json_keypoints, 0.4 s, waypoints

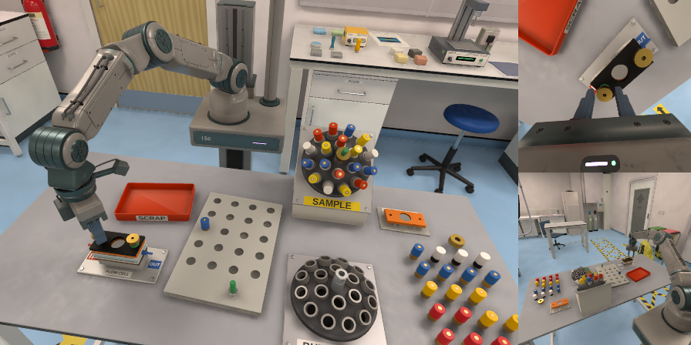R 709 -183 103, 0 0 -100, 69 73 0, 34. Camera 1119 184 653, -77 -4 -63, -9 99 5
{"arm": {"points": [708.6, -183.8, 223.2, 690.1, -203.1, 103.1, 727.5, -163.6, 103.3]}}

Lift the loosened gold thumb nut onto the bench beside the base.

{"arm": {"points": [707.9, -184.3, 225.7, 683.4, -195.5, 105.6, 732.7, -172.2, 105.7]}}
